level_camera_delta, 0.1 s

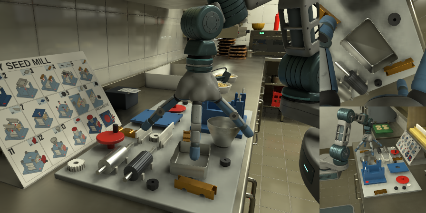R 89 251 569, 0 100 0, -15 0 -99, 160, tips 0 -92 158, 124 0 138, 0 92 158, -124 0 138. Base. Camera 1199, 0 30 95, 100 -1 0

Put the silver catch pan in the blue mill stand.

R500500500500500500483t500510500i500500500m500489500r500500500 B500500500
